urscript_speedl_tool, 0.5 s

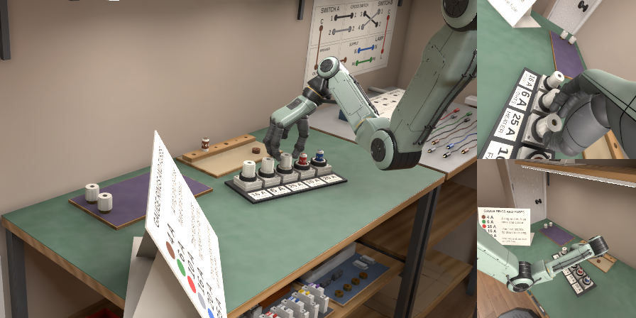R 187 637 1605, -1 100 0, -93 0 -36, 35, tips 19 29 148, 30 84 150, 8 83 150, -13 48 80. Base. Camera 723, 3 38 92, 100 -8 0

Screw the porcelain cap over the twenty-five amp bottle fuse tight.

speedl(in_tool([0.000, -0.001, 0.000, 0.01, 0.01, 0.04]), a=5)
rq_move(195)
set_thumb([0.000, -0.002, 0.000])
set_index([0.000, -0.013, 0.000])
set_middle([0.000, -0.012, 0.001])
set_ring([0.000, 0.000, 0.000])
set_base([0.000, 0.000, 0.000])
